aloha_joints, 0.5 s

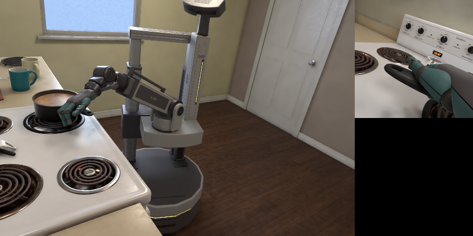R joints 52 120 15 15 -64 9, 471 -427 34, 46 -3 -89, 52 -80 30, 0, tips 64 96 79, 23 88 110, 4 93 116, -14 87 110, -33 77 96. Torso joints 259. Camera 1354 -336 510, -86 27 -43, 23 96 13
[0.916, 2.090, 0.015, 0.256, -1.111, 0.161, 0.00, 0.064, 0.096, 0.079, 0.023, 0.088, 0.110, 0.004, 0.093, 0.116, -0.014, 0.087, 0.110, -0.033, 0.077, 0.096, 0.259]

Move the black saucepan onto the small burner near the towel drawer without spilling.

[0.914, 2.089, 0.015, 0.255, -1.111, 0.161, 0.00, 0.064, 0.095, 0.080, 0.022, 0.073, 0.107, 0.004, 0.076, 0.113, -0.013, 0.070, 0.107, -0.031, 0.064, 0.093, 0.259]
